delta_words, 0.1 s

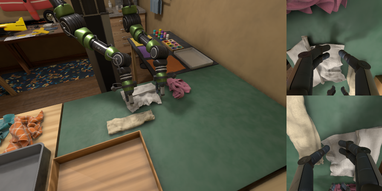R -95 539 507, 0 100 0, -32 0 95, 22, tips 0 -20 146, 12 19 147, -12 19 147. L 81 539 565, 0 100 0, 14 0 -99, 21, tips 0 20 146, 12 -18 147, -12 -19 147. Base. Camera 600, -3 70 72, 100 4 0

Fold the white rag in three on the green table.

R right 11 down 3 near 18 tipnear 3 tipright 1 close 1t500499500i500500500m500500500 L left 1 down 4 near 23 tipnear 3 cw 1 tipright 1 close 1t500500500i500500500m500500500 B500500500
